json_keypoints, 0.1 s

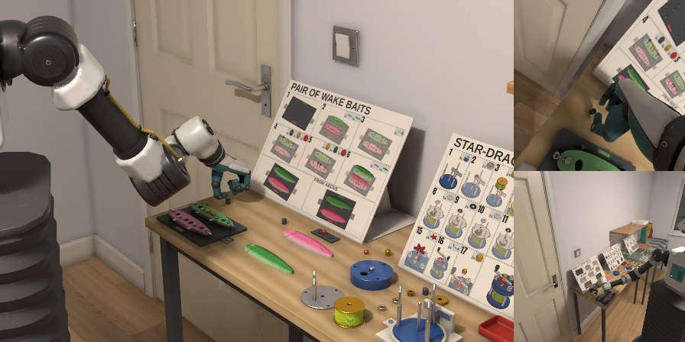R 425 -564 18, 0 0 -100, 46 -89 0, 8, tips 17 31 106, 18 63 108, 7 44 74, -10 40 66, -21 39 60. Base. Camera -1388 -242 837, 91 -19 -38, -22 -98 -2
{"arm": {"points": [425.0, -563.2, 137.9, 418.5, -551.3, 17.8, 431.4, -575.8, 17.9], "thumb": [17.4, 30.7, 106.3], "index": [17.7, 63.0, 108.1], "middle": [6.7, 43.8, 73.5], "ring": [-9.9, 40.0, 65.9], "little": [-21.1, 38.9, 59.7]}, "base": [0.0, 0.0, 0.000]}

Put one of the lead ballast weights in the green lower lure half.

{"arm": {"points": [427.9, -560.6, 135.1, 421.3, -548.6, 15.1, 434.3, -573.3, 15.2], "thumb": [17.4, 30.1, 106.6], "index": [17.6, 62.9, 107.3], "middle": [6.6, 43.9, 73.7], "ring": [-10.0, 39.9, 66.0], "little": [-21.6, 39.1, 59.1]}, "base": [0.0, -0.1, 0.000]}
